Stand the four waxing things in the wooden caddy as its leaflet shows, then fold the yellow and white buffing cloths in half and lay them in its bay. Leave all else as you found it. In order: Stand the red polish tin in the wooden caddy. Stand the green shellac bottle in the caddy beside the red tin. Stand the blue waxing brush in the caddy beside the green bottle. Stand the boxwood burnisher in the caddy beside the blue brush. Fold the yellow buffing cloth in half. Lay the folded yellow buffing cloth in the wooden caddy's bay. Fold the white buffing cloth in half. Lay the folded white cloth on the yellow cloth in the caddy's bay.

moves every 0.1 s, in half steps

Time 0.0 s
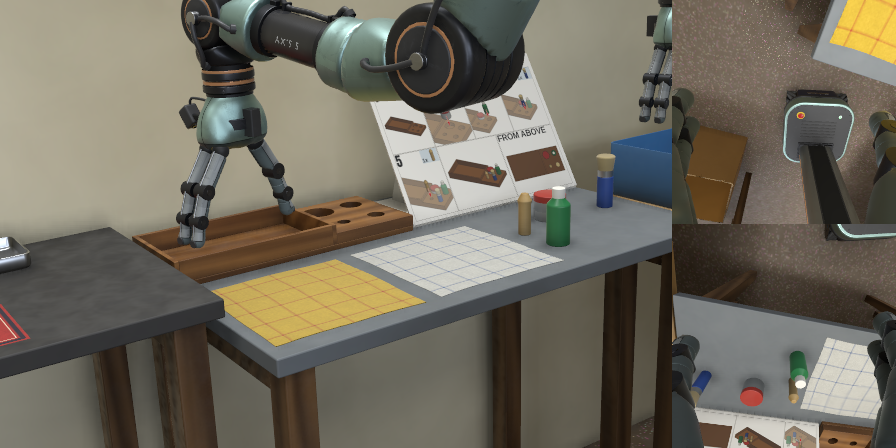C516 R625565601500600500431500428126t500425646i512574647m488574647e688463579 L467575515500600500569500572126t500575645i512426647m488426647e525524460

R502496497 L499498497
B503499501
B510496504
B520491508
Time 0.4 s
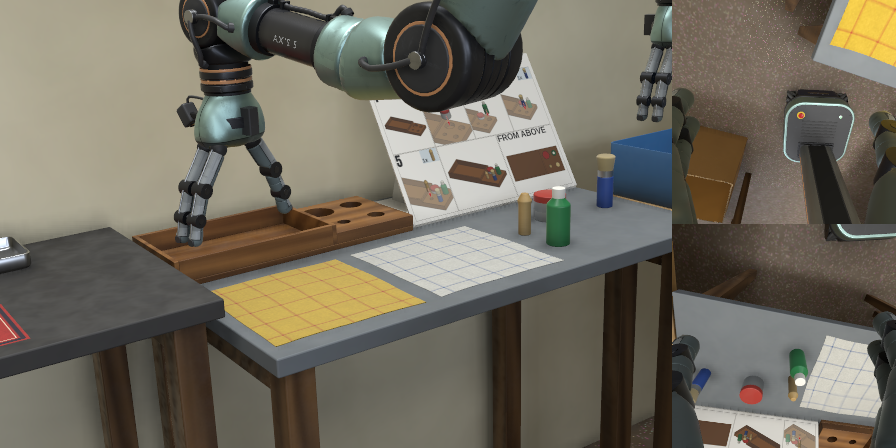C516 R623564603500600500432500427126t500425646i512574647m488574647e687463581 L466575516500600500568500573126t500575645i512426647m488426647e524524461

B530486511
B539482515
B547479518
B554476521
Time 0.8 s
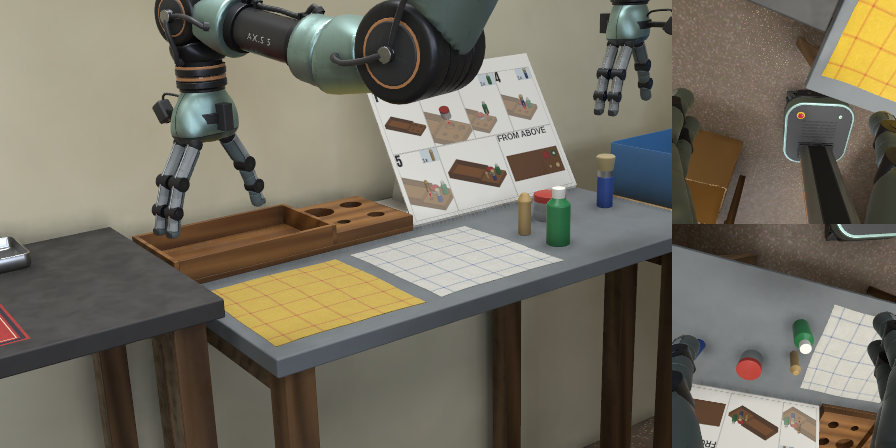C516 R610565622500600500435500424126t500425646i512574647m488574647e676463599 L457575527500600500565500576126t500575645i512426647m488426647e518524473

B559474522
B562472523
B564472524
B563473524
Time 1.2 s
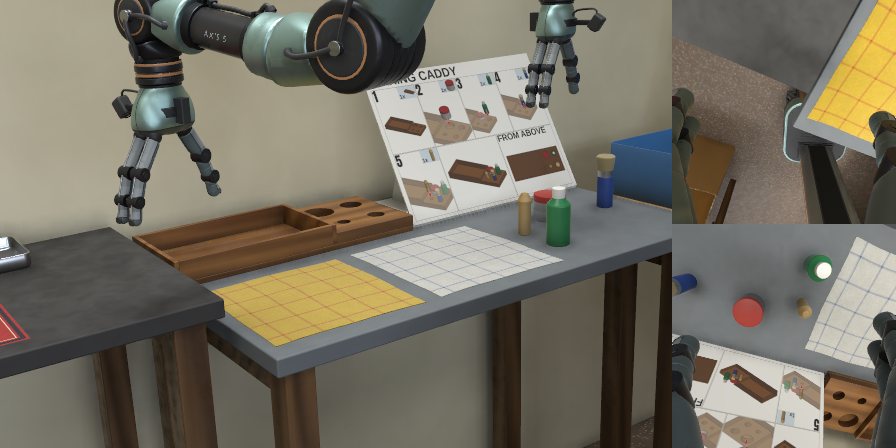C516 R590565645500600500440500420126t500425646i512574647m488574647e655463630 L443575541500600500560500580126t500575645i512426647m488426647e506524493

B561473524
B558474522
B554476520
B546480517
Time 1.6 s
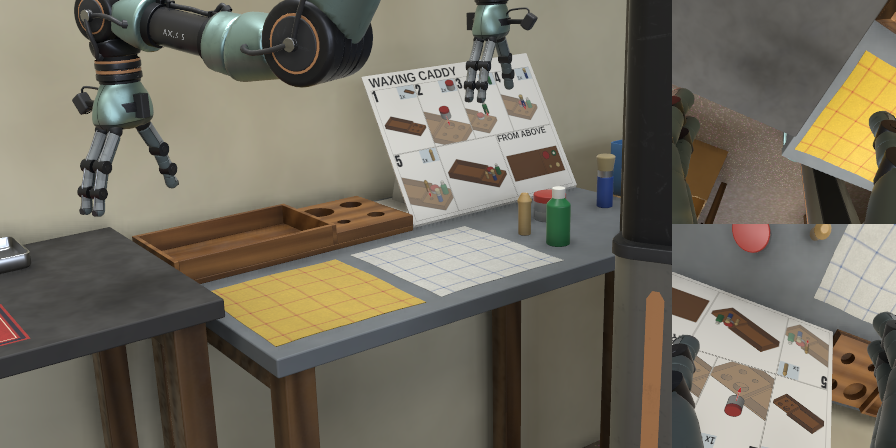C516 R567565668500600499445500416126t500425646i512574647m488574647e634463657 L427575556500600500555500584126t500575645i512426647m488426647e494524511

B538483515
B530486512
B519491508
B509496504
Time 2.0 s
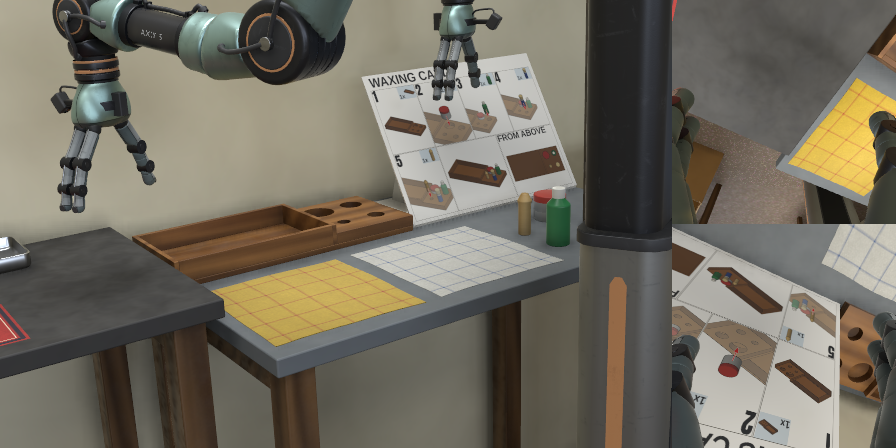C516 R554565681500600499448500414126t500425646i512574647m488574647e621463671 L418576563500600500552500586126t500575645i512426647m488426647e487525520

hold
hold
hold
hold
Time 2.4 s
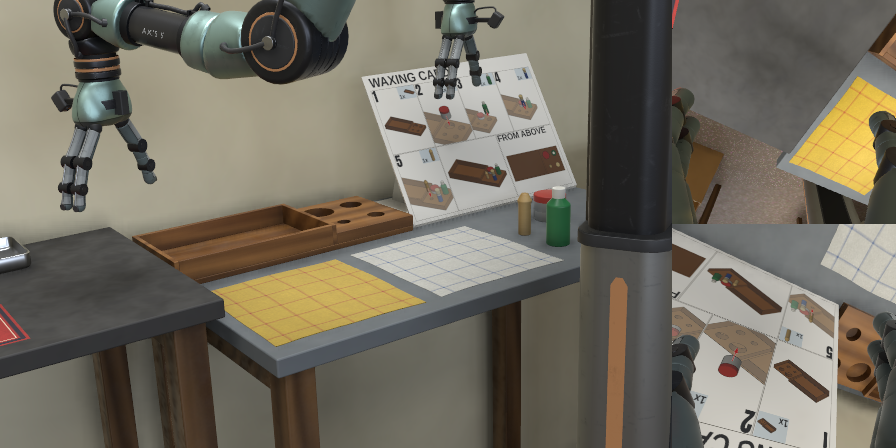C516 R555565679500600500448500414126t500425646i512574647m488574647e621463672 L419575561500600500552500586126t500575645i512426647m488426647e487524521

hold
hold
hold
L503498495
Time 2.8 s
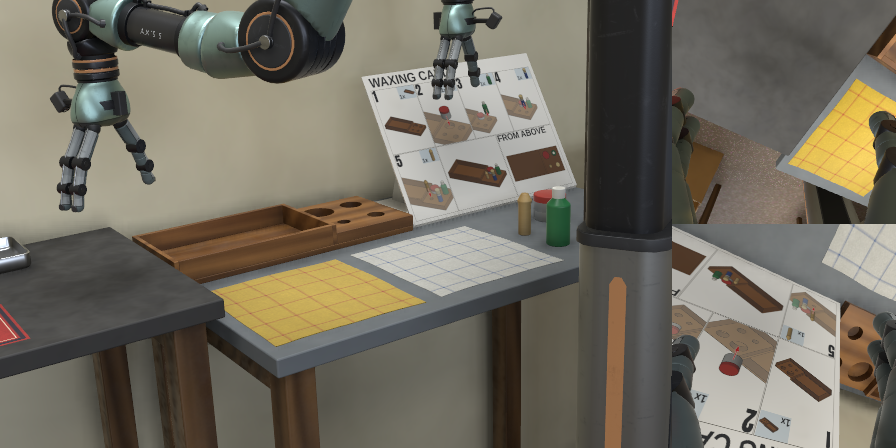C516 R554565681500600499448500415126t500425646i512574647m488574647e621463672 L418575563500600500552500586126t500575645i512426647m488426647e486524521

hold
hold
R504500498500506500500t500506500i500494500m500494500
R504504498498516499500t500512500i500488500m500488500
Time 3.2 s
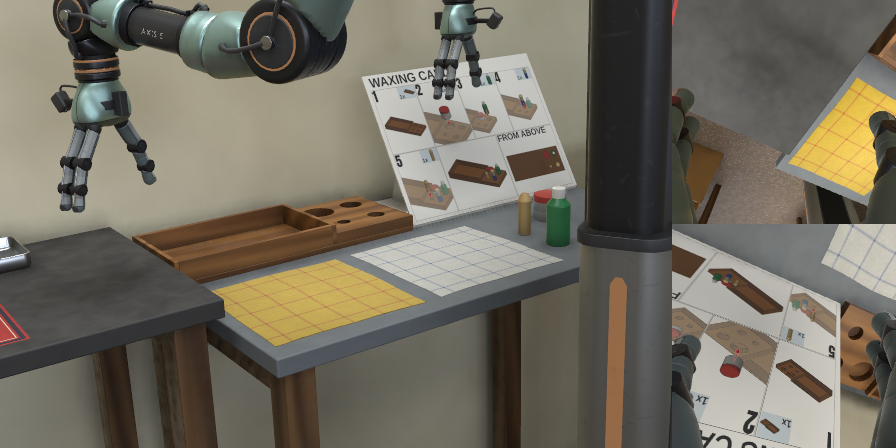C516 R554565680500600499445500416125t500428646i512570647m488570647e621464671 L419575562500600500552500586126t500575645i512426647m488426647e486524521

R509512494499526497500i500489500m500489500
R517520490499530497500t500510499i500490499m500490499
R526528486501534498500t500507500i500489500m500489500
R535534485501536498500t500506500i500489500m500489500
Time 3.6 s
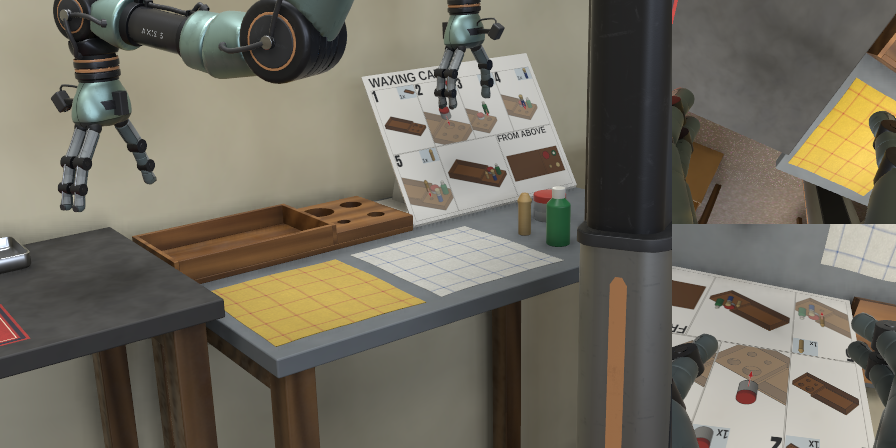C516 R558570679502600499428500430098t500441646i512556647m488556647e625473667 L419575562500600500552500586126t500575645i512426647m488426647e486524521

R540540484501538498500t500505500i500490500m500490500
R544544482500538500500t500506500i500496500m500496500
R547546481502538501500t500507500i500497500m500497500
R550546481502536501500t500499500i500497500m500497500
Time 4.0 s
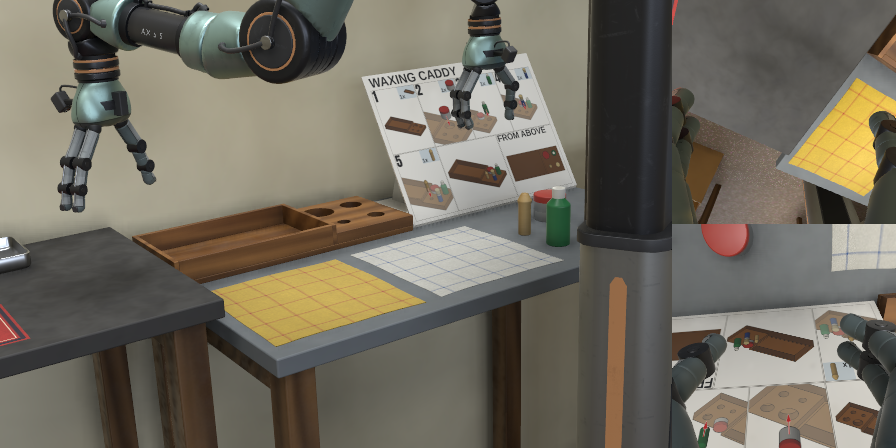C516 R567580675501600499412501453085t500448646i512549647m488549647e628474665 L419575562500600500552500586126t500575645i512426647m488426647e486524521

R555550480503536499500t500508501i500489500m500489500
R556552478503536499500t500503500i500499500m500499500
R556552478502536501500t500510500i500495500m500495500
R556550478502536501500t500500499i500505500m500505500
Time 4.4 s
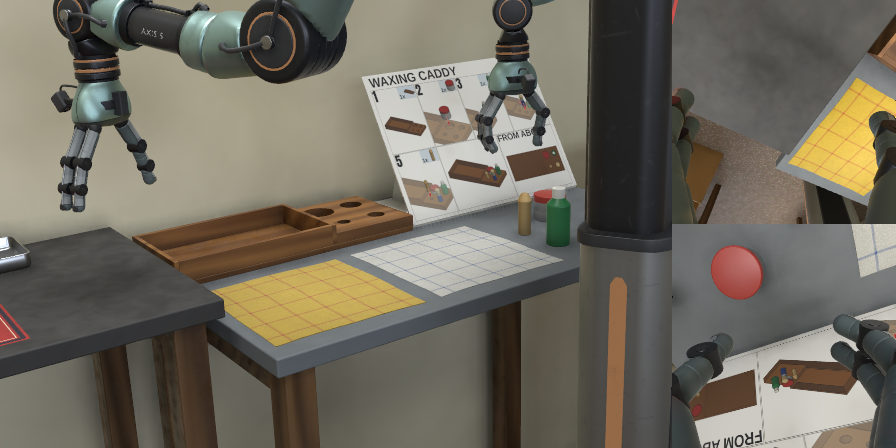C516 R579592672501600500403501477074t500453646i512544647m488544647e635479657 L419575562500600500552500586126t500575645i512426647m488426647e486524521

R551548479502536501500
R548548479502536501500
R547546481502536501500
R543542483502532501500
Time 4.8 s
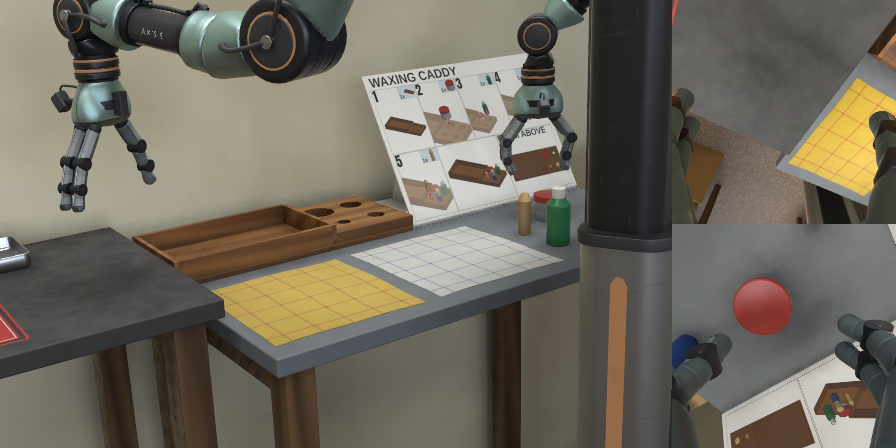C516 R588601668500600500400500501080t500451645i512548647m488548647e640486647 L419575562500600500552500586126t500575645i512426647m488426647e486524521

R535536485500522500500
R527530485
R517518490
hold
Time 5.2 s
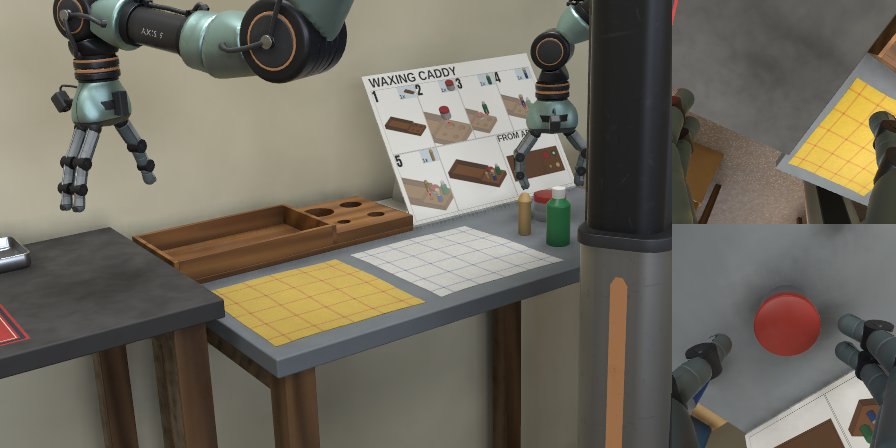C516 R594608666500600500401500510080t500451645i512548647m488548647e642491641 L419575562500600500552500586126t500575645i512426647m488426647e486524521

hold
hold
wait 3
R502496497
hold
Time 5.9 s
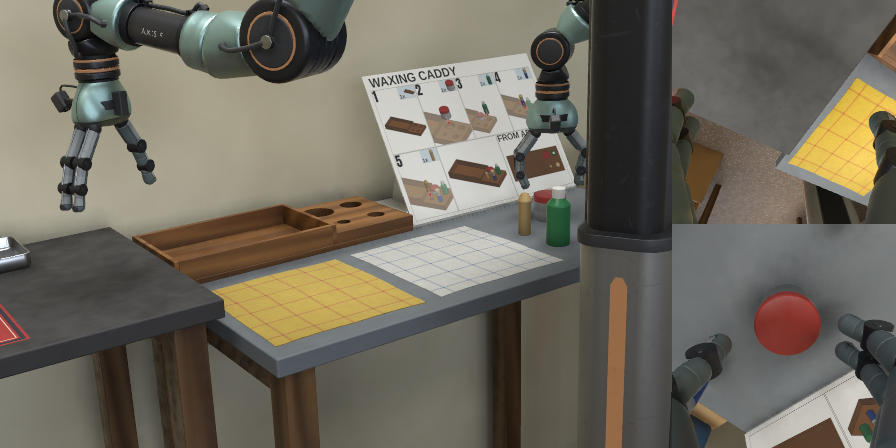C516 R594608666500600500401500510080t500451645i512548647m488548647e642491641 L419575562500600500552500586126t500575645i512426647m488426647e486524521

R499496497
hold
R501500498t500501500
R501516498t500506500i500497500m500497500
R501530496t500502500i500498500m500498500
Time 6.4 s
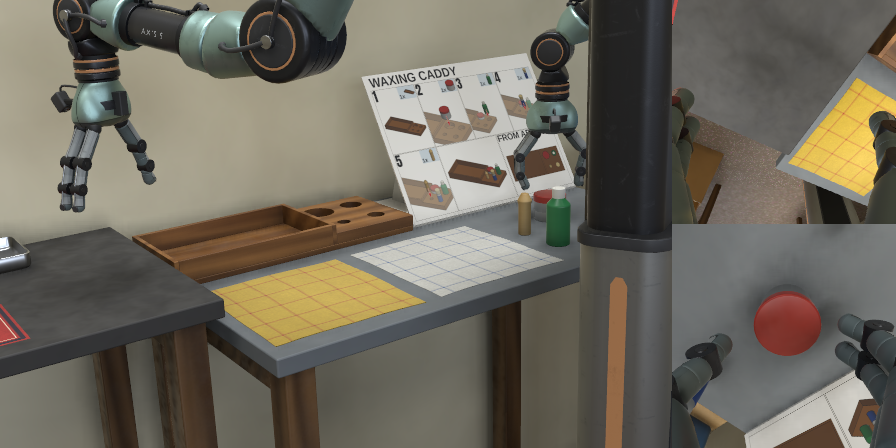C516 R593609666500600500401500510079t500452645i512548647m488548647e642492640 L419575562500600500552500586126t500575645i512426647m488426647e486524521

R501538496t500506500i500496500m500496500
R501536496t500498500i500500499m500500499
R499522497t500498500i500500499m500500499
Ri500501500m500501500
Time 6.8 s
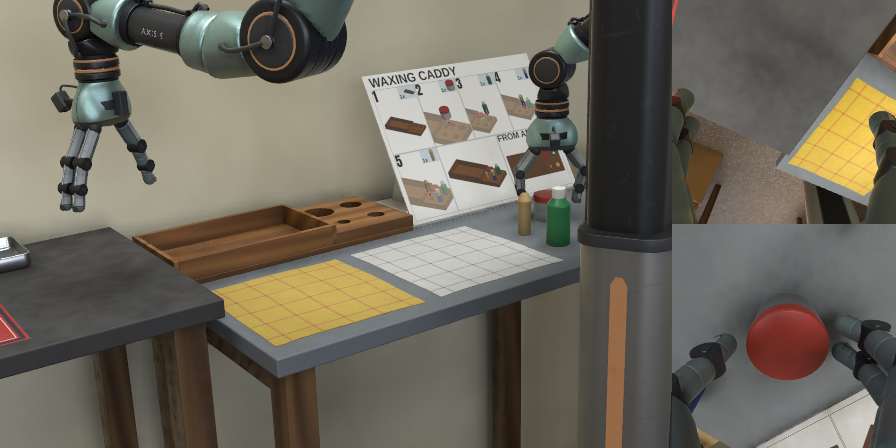C516 R593616665500600500401500510075t500454646i512545646m488545646e639501633 L419575562500600500552500586126t500575645i512426647m488426647e486524521

Rt500499500
hold
Rt500504500i500495500m500495500
Rt500512500i500488500m500488500
Ri500488500m500488500
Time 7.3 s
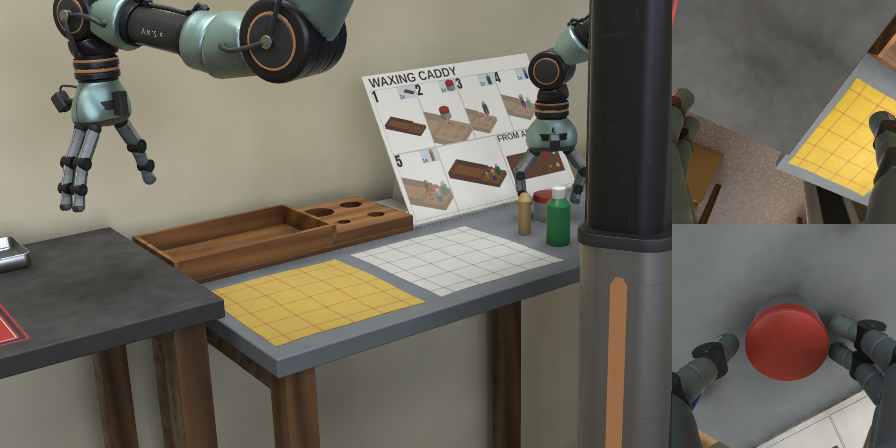C516 R593616665500600500401500510068t500457646i512542647m488542647e639501633 L419575562500600500552500586126t500575645i512426647m488426647e486524521

Rt500512500i500488500m500488500
Rt500503500i500497500m500497500
Rt500510498i500492499m500492499
Rt500521495i500485497m500485497
Rt500526492i500480495m500480495
R501496496
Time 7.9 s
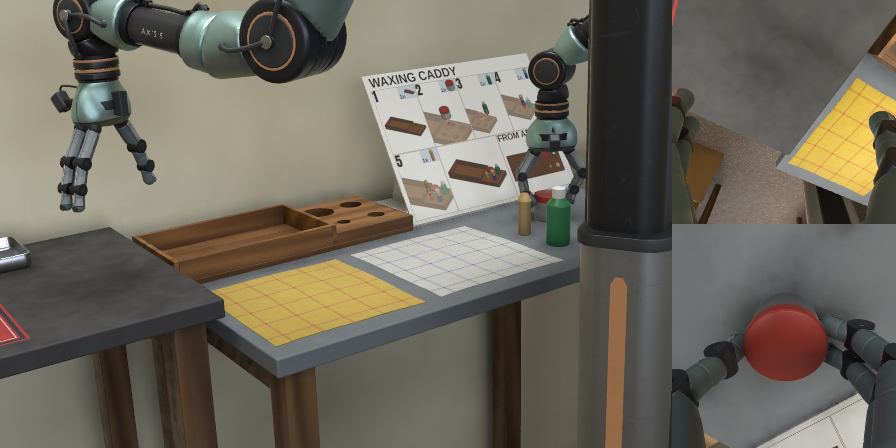C516 R593616665500600500401500510051t500466645i512534646m488534646e639501633 L419575562500600500552500586126t500575645i512426647m488426647e486524521

R499478497502502501500t500528491i500477494m500477494
R497456498502506501500
R486434500500514500500
R468422500500522500500
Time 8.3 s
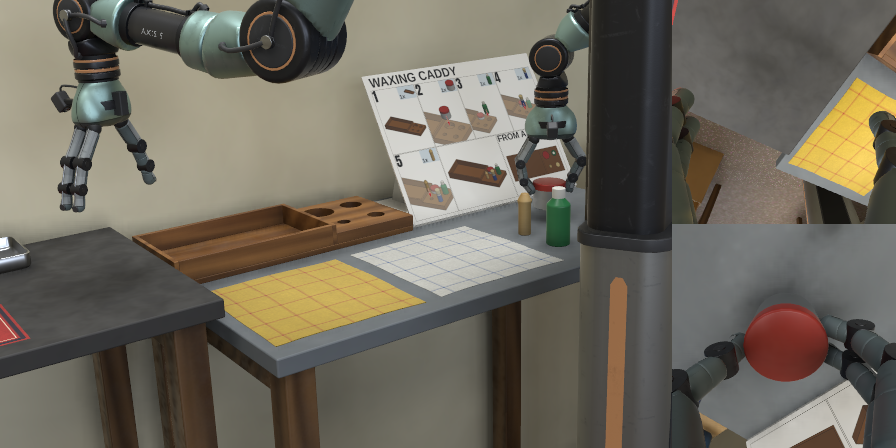C516 R592608665500600501401500515050t500466645i512534646m488533646e641493639 L419575562500600500552500586126t500575645i512426647m488426647e486524521

R447416500500526500500
R431422499498526499500
R418426500500526500500
R415432500500524500500
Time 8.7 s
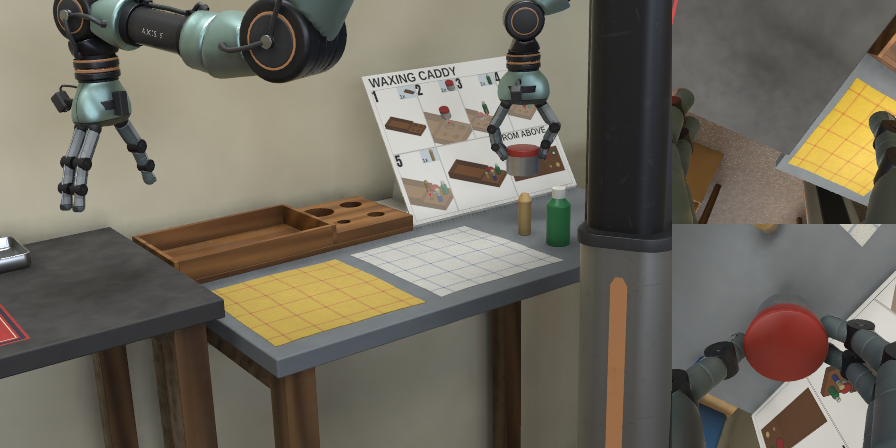C516 R578592666500600501406500533050t500466645i512534646m488533646e637482653 L419575562500600500552500586126t500575645i512426647m488426647e486524521

R412438501499522502500
R407442502499520502500
R405450501500520500500
R402456501500520500500
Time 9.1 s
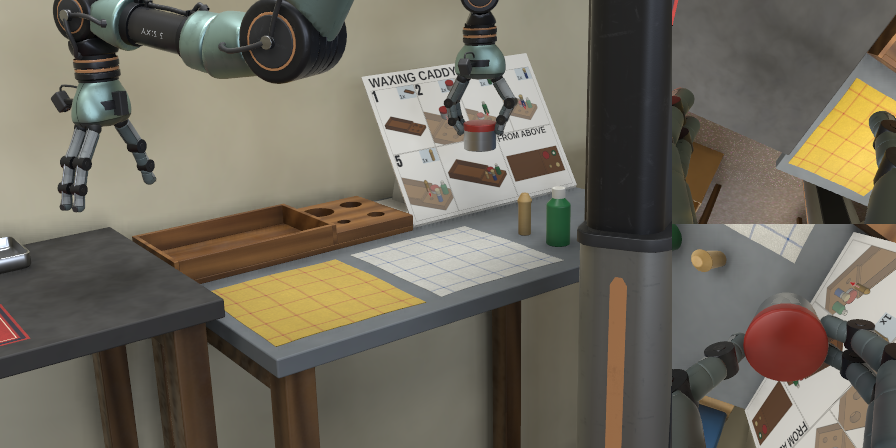C516 R559581667500600500412500547050t500466645i512534646m488533646e632494651 L419575562500600500552500586126t500575645i512426647m488426647e486524521

R400460502502518501500
R398464503502518501500
R394470503500520500500
R395476501501520498500
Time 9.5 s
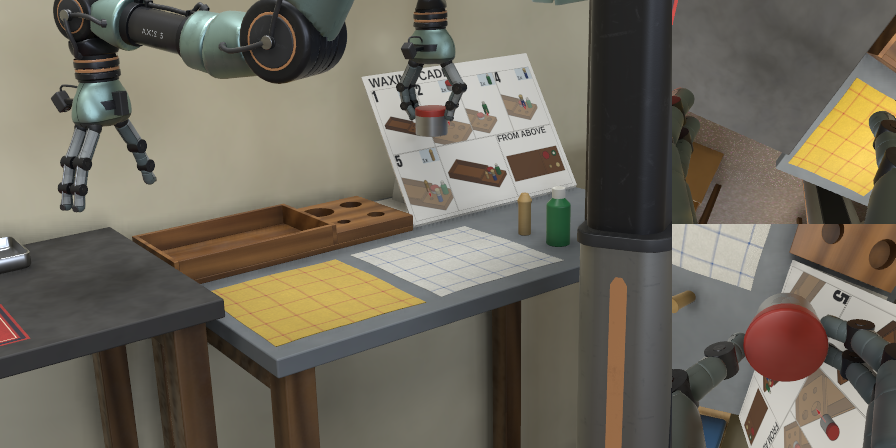C516 R537574668500600500420500559050t500466645i512534646m488533646e612518640 L419575562500600500552500586126t500575645i512426647m488426647e486524521

R395482501503520499500
R395488501502520501500
R395498501500520500500
R395508501500522500500
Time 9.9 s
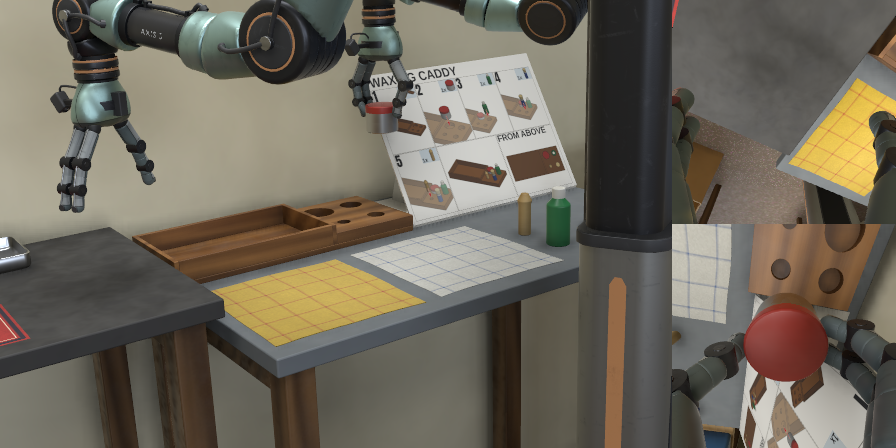C516 R518572669500600500428500569050t500466645i512534646m488533646e583529632 L419575562500600500552500586126t500575645i512426647m488426647e487524521

R397524502502524501500
R404540502502524501500
R421556502502524501500
R433570503502522501500
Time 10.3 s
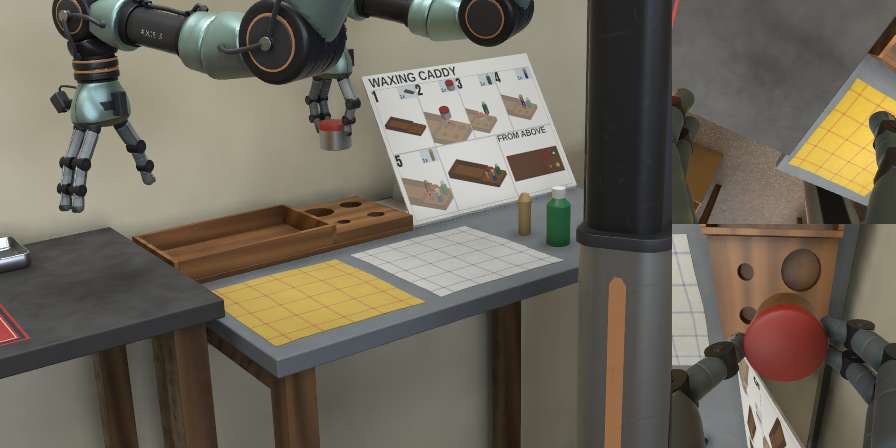C516 R494580670501600499442501582050t500466645i512534646m488533646e561528627 L419575562500600500552500586126t500575645i512426647m488426647e487524521

R454584503502514501500
R468590500
R486576500
R497556501
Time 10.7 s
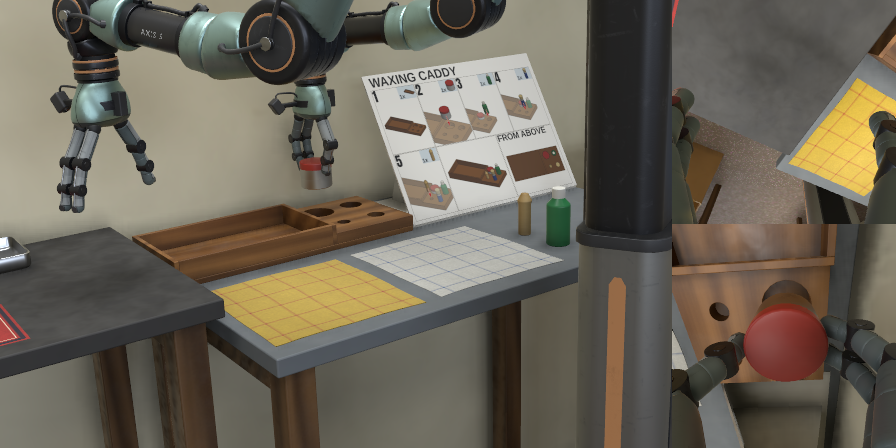C516 R486598670501600499448501585050t500466645i512534646m488533646e551524627 L419575562500600500552500586126t500575645i512426647m488426647e487524521

R504530501
hold
R503498499
hold
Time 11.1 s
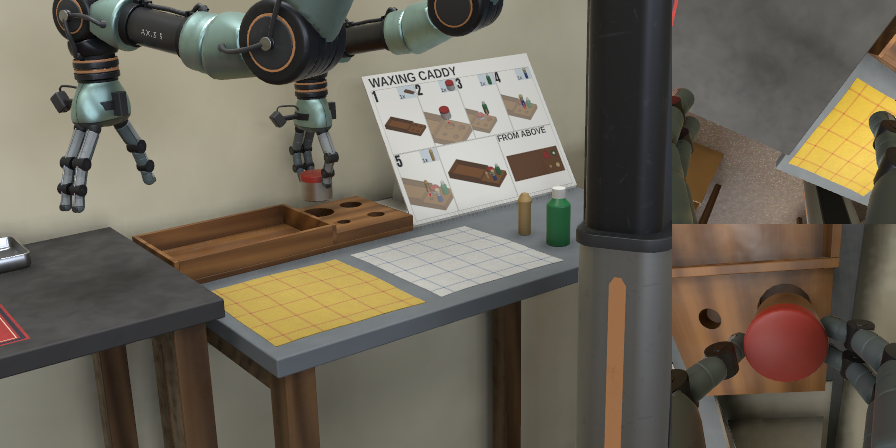C516 R486602670500600500448500585050t500466645i512534646m488533646e551524627 L419575562500600500552500586126t500575645i512426647m488426647e487524521

hold
R501512498
R502526497
R502532497
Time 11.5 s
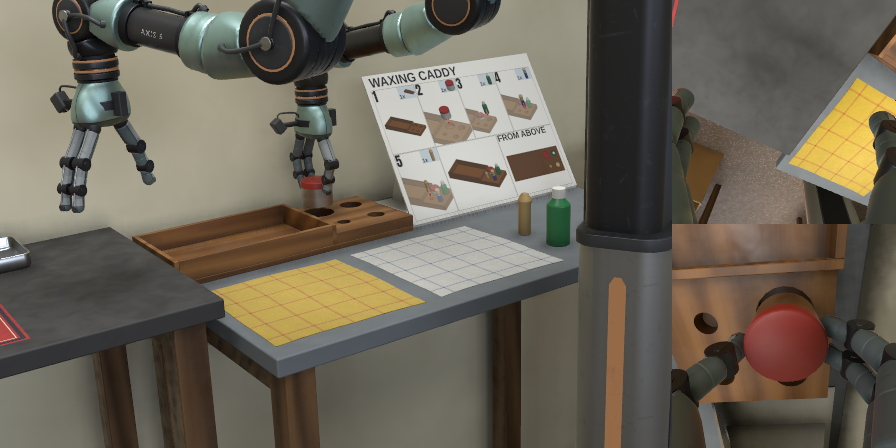C516 R486605670500600500448500585050t500466645i512534646m488533646e550524628 L419575562500600500552500586126t500575645i512426647m488426647e487524521

R501528498
R501524498
R504522498
R503520499
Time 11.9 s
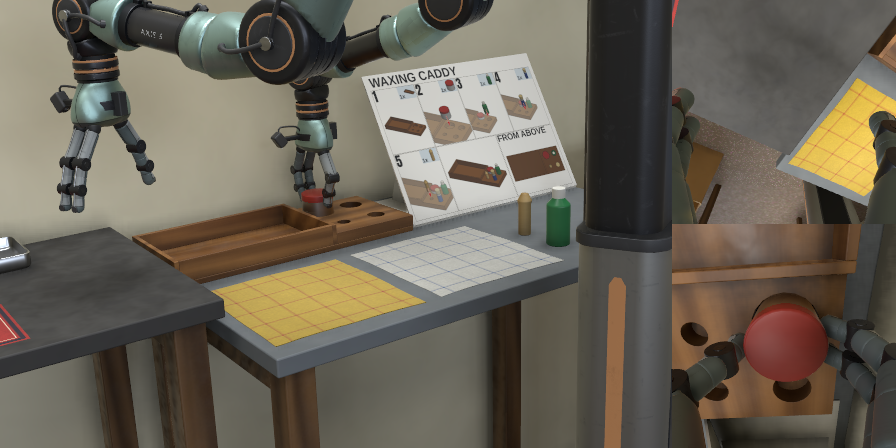C516 R486612670500600500448500585050t500466645i512534646m488533646e547522629 L419575562500600500552500586126t500575645i512426647m488426647e487524521

R503516499
R501508498
hold
hold
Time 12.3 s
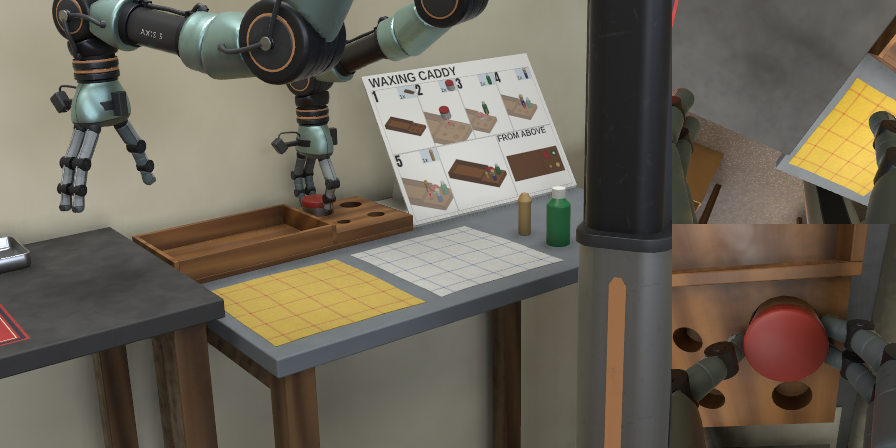C516 R486614670500600500448500585050t500466645i512534646m488533646e546521629 L419575562500600500552500586126t500575645i512426647m488426647e487524521

hold
Rt500514497i500488498m500488498
Rt500499500i500499500m500499500
Rt500499500i500501500m500501500
Rt500498500i500503500m500503500
Rt500498500i500504500m500504500
Rt500492500i500508500m500508500
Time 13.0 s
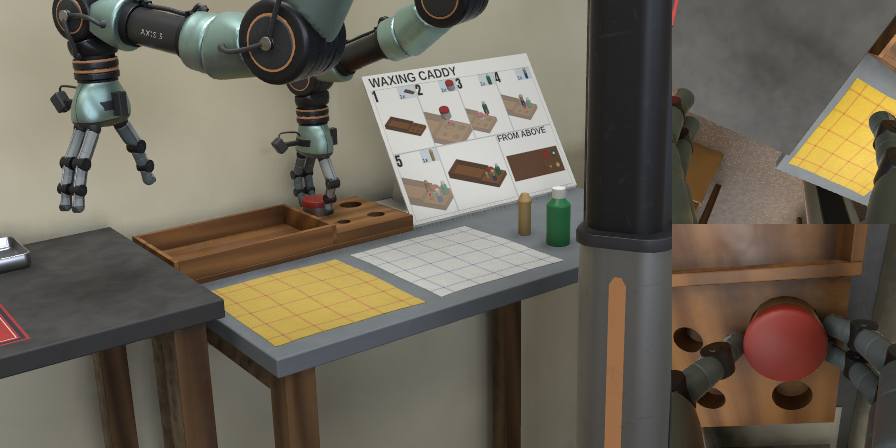C516 R486614670500600500448500585058t500463645i512537646m488537646e546521629 L419575562500600500552500586126t500575645i512426647m488426647e487524521

Rt500491500i500508500m500508500
Rt500493500i500506500
Rt500497500m500503500
hold
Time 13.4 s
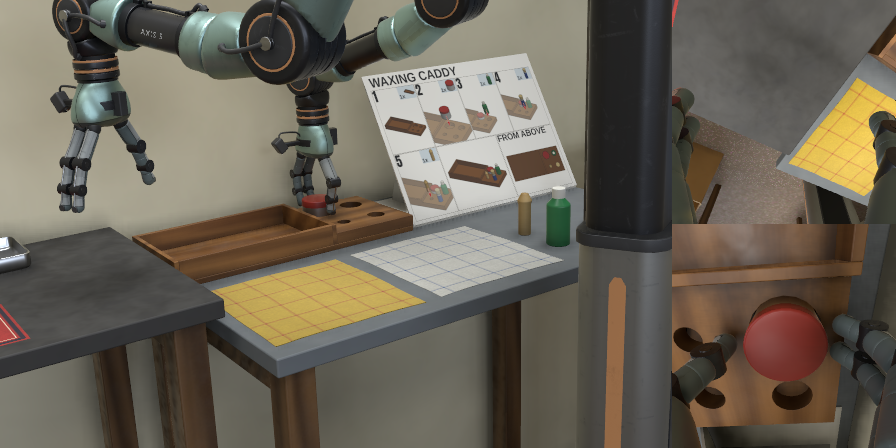C516 R486614670500600500448500585072t500455645i512544647m488544647e546521629 L419575562500600500552500586126t500575645i512426647m488426647e487524521

R501486498
R501466498
R508444496502506501500
R520432492500514500500
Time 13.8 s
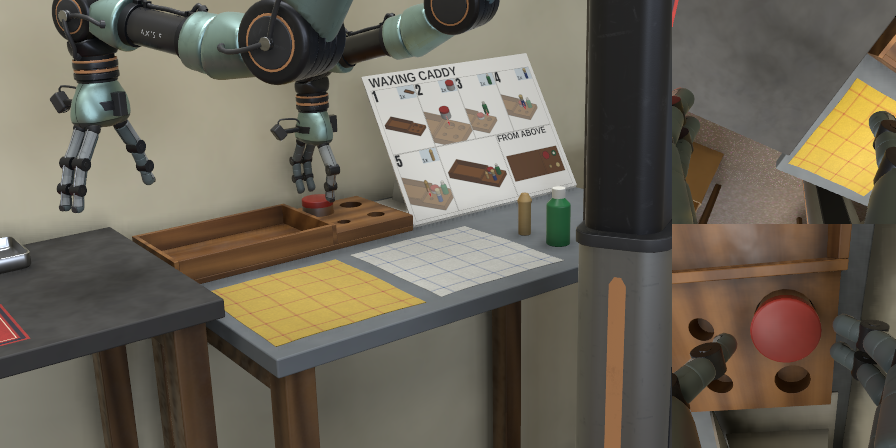C516 R487606670500600501450499587072t500455645i512544647m488544647e550523627 L419575562500600500552500586126t500575645i512426647m488426647e487524521

R540430484500518500500
R561434474500522500500
R583446467498522499500
R596456462498522499500
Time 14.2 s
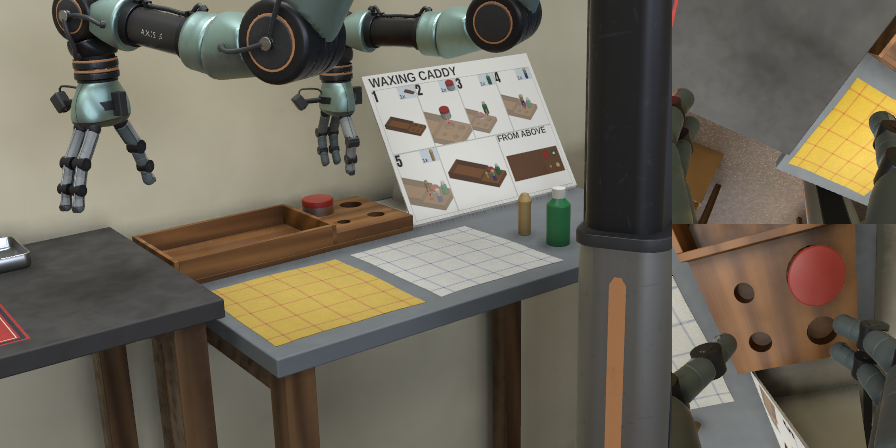C516 R500593664499600500464500593072t500455645i512544647m488544647e565530622 L419575562500600500552500586126t500575645i512426647m488426647e487524521

R604466457498520499500
R607474457500518500500
R607480457501518498500
R608486455499518497500
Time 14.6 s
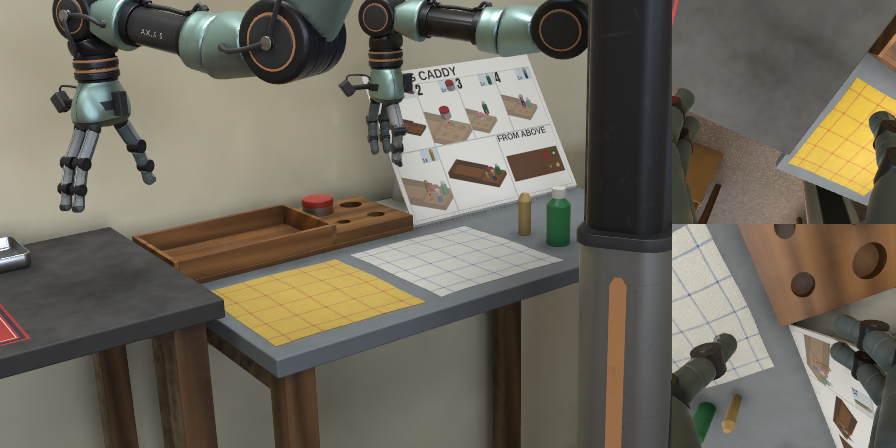C516 R519588657499600501475499597072t500455645i512544647m488544647e589533616 L419575562500600500552500586126t500575645i512426647m488426647e486524521

R609490454498516499500
R608492455498516499500
R610496456498516499500
R607498457500516500500
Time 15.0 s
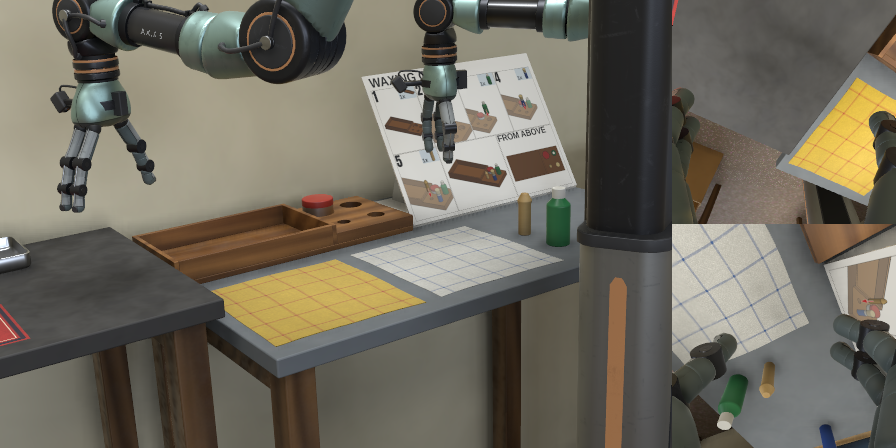C516 R544587646500600501488499599072t500455645i512544647m488544647e614526615 L419575562500600500552500586126t500575645i512426647m488426647e486524521

R608500455500516500500
R606502454497516501500
R608506455497516501500
R607510457500518500500
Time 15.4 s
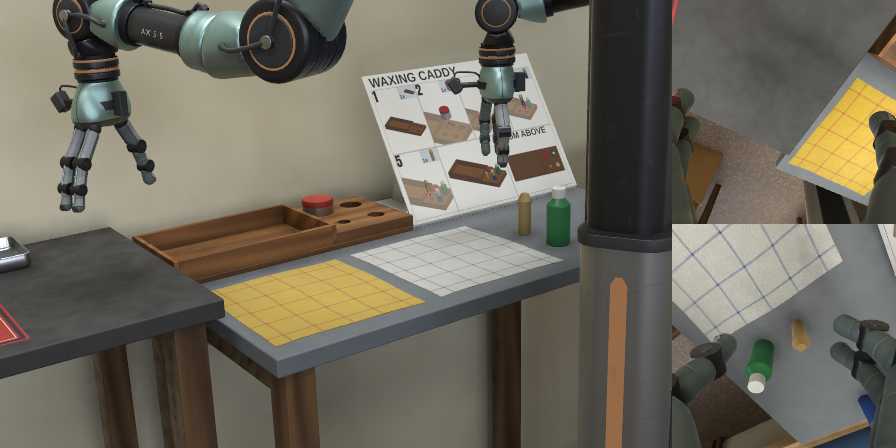C516 R567588637500600500500500600072t500455645i512544647m488544647e639508619 L419575562500600500552500586126t500575645i512426647m488426647e486524521

R604514457500520500500
R600520457500522500500
R584524463500518500500
R559526475500510500500
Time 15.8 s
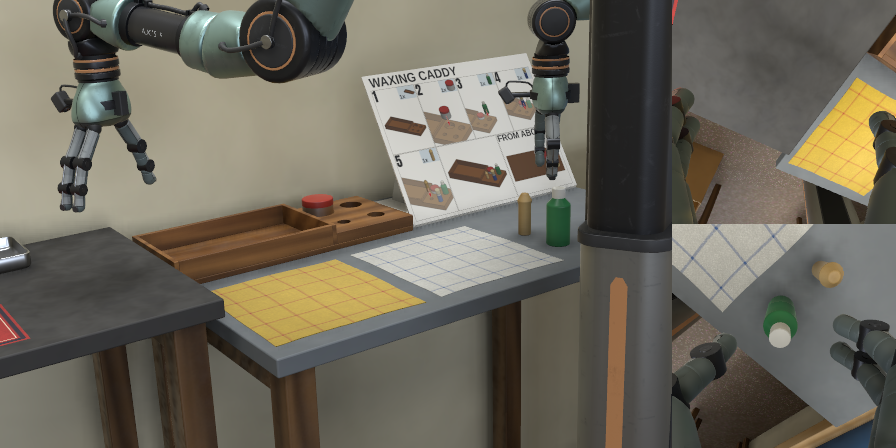C516 R586593629500600500514500599072t500455645i512544647m488544647e651491621 L419575562500600500552500586126t500575645i512426647m488426647e486524521

R535520485500504500500
R515510493
hold
hold
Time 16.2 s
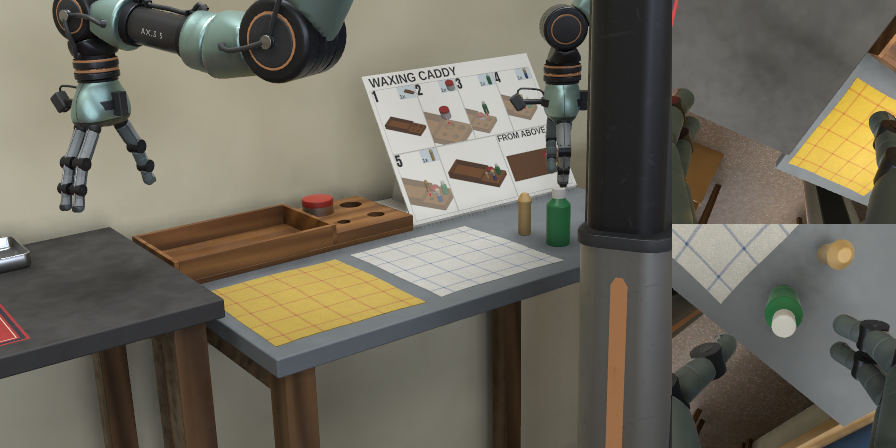C516 R589595628500600500515500599072t500455645i512544647m488544647e652489618 L419575562500600500552500586126t500575645i512426647m488426647e486524521

hold
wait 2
R501500498
hold
hold
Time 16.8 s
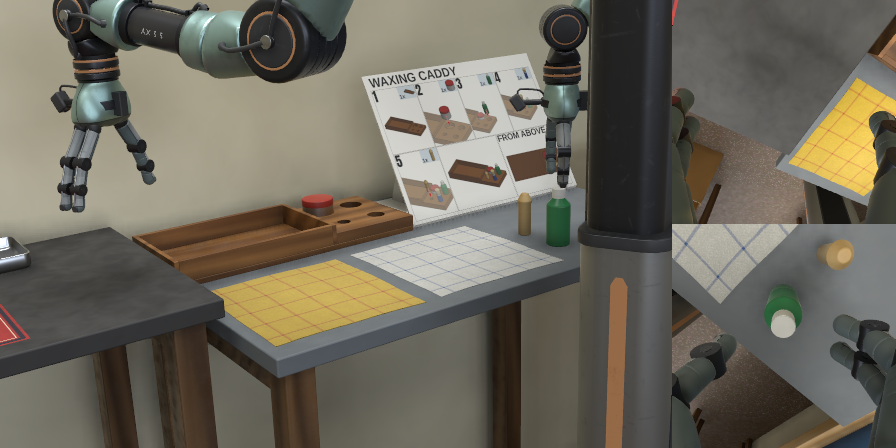C516 R589595628500600500515500599072t500455645i512544647m488544647e652490618 L419575562500600500552500586126t500575645i512426647m488426647e486524521

hold
R502518497t500505500i500495500m500495500
R502538497
R501552496t500505500i500495500m500495500
